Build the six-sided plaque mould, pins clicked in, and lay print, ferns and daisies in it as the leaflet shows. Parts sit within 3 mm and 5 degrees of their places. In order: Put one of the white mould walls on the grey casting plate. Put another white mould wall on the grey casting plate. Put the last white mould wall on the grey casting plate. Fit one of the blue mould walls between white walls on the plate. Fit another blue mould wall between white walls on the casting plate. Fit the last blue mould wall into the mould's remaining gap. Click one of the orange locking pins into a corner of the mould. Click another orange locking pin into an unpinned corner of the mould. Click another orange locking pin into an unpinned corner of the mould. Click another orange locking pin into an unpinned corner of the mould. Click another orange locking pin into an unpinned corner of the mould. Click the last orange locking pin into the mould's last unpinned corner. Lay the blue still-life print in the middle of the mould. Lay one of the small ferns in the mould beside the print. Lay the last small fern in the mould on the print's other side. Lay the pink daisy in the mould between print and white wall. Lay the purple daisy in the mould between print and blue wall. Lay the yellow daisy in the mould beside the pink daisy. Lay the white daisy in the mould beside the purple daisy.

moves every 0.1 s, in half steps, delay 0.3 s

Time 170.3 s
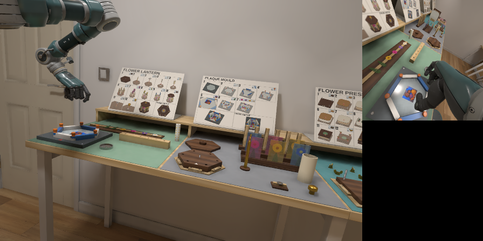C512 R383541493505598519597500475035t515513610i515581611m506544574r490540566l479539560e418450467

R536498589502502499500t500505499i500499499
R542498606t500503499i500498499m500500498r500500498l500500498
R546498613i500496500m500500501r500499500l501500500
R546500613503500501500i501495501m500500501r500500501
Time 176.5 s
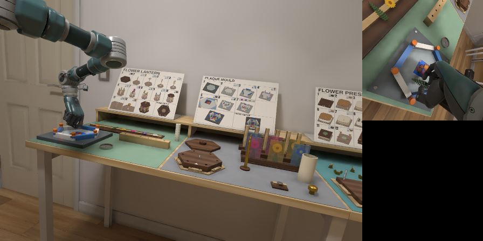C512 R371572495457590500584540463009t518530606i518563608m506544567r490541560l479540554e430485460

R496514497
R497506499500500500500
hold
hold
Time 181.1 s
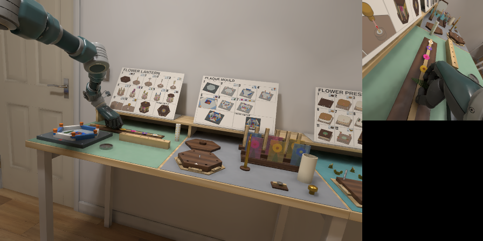C512 R413582536507598521594501465012t517528606i518565608m506543574r490540566l479539559e410491469

Rt500500499i500498499m500500499r500500499l500501499
Rt500500499m500500497r500500497l501501498
Rt500502499i500497499l501500497
Rt500502500m500500497r500500497l500500497
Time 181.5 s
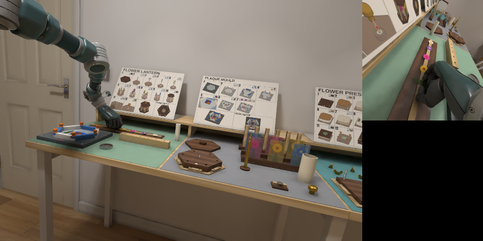C512 R413582536507598521594501465009t517529606i518563608m506543574r490540566l479539559e410491469

Rm500500497r500500497
hold
R498500496m500500498r499501498l500501498
R498494496
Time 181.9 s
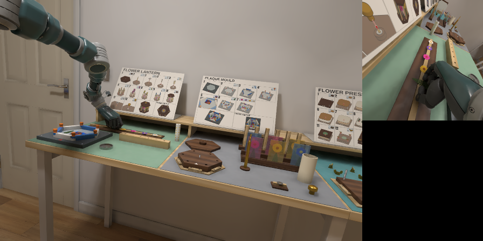C512 R413582536507598521594501465009t518530606i518563608m506544570r491540562l479539556e410491469

R498480496
R497448499
R496418495
R490408478495498498500
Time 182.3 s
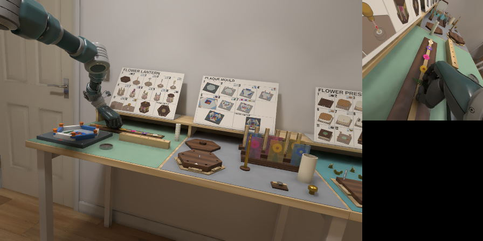C512 R413580536507598521594500465009t518530606i518563608m506544568r490541560l478540554e411490469

R481420456487498495500
R467448427479496492500
R456474404472492489500
R450494386467492487500
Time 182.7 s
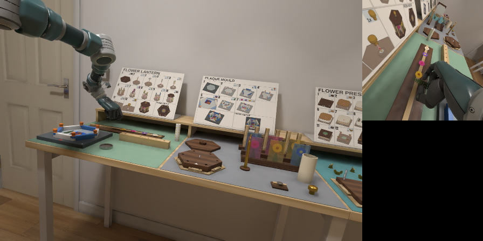C512 R412565533508598518594499466009t518530606i518563608m506544568r490541560l478540554e419478469

R447500381466492485500
R447506381466492485500e482506509
R451514388468492484500e465498519
R460534413473494486500
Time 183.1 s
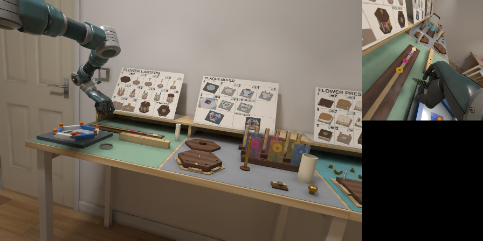C512 R403560509517599497595483474009t518530606i518563608m506544568r490541560l478540554e420475468

R473552440482496491500
R486552467489500496500
R494542487
R496522497
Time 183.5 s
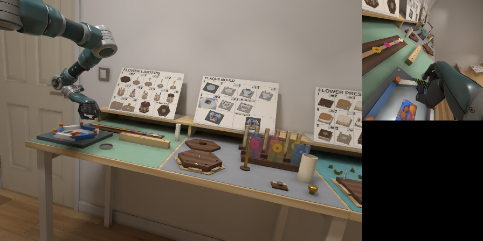C512 R396564491526595482594471482009t518530606i518563608m506544568r490541560l478540554e414478471

R496508497
hold
hold
R497504499502496499500
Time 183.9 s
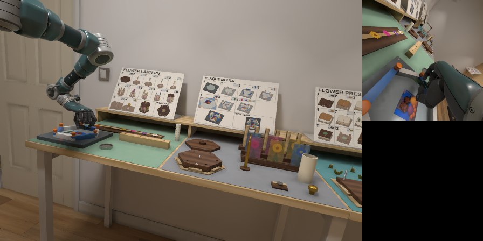C512 R395572489526594479594470483009t518530606i518563608m506544568r490541560l478540554e412482471

R496512497503492501500
R496520497503492501500
R497522499
R497518499500498500500
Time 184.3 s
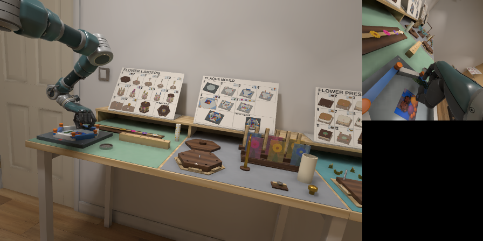C512 R395572489527594480594470484009t518530606i518563608m506544568r490541560l478540554e412483471

R497512499500498500500
R497506499
hold
hold
